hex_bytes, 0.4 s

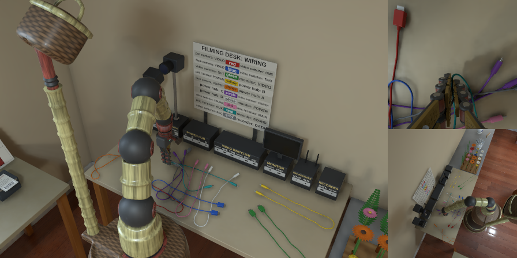R -152 1358 1436, 0 100 0, 52 0 85, 3. Base. Camera 2271, -1 63 78, 100 1 0

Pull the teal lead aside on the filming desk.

7F576291A800800800FF7800800800
